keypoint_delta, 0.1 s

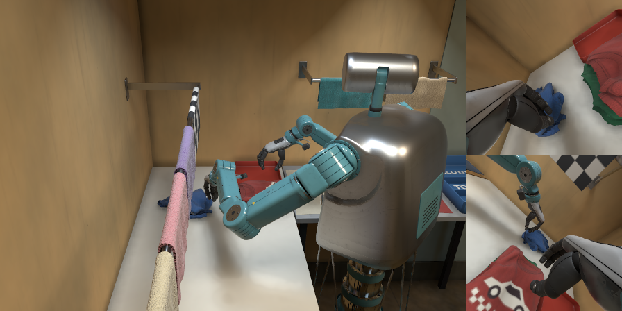R 152 807 1511, -16 99 0, -99 -16 0, 39, tips 15 20 124, 21 74 125, 4 74 126. L -77 890 1413, -5 100 8, 49 9 -87, 3, tips 15 -38 124, 21 -56 125, 4 -56 125. Base. Camera 986, 0 45 89, 100 0 0

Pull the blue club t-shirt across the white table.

R500500500t500500500i500500500m500499499 L498499513503501493490499506t500506500i500494500m500494500 B500500500
